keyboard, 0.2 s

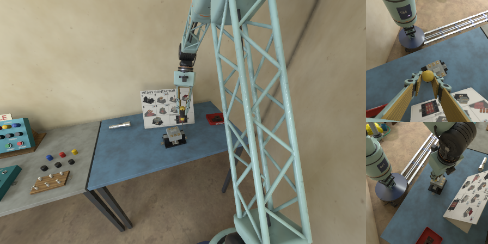R -1 479 735, -7 96 -26, -98 -1 21, 32. Base. Head -20 38. Camera 725, 0 61 79, 100 0 0

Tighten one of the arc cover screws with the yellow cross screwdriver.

> f3 w1 x32
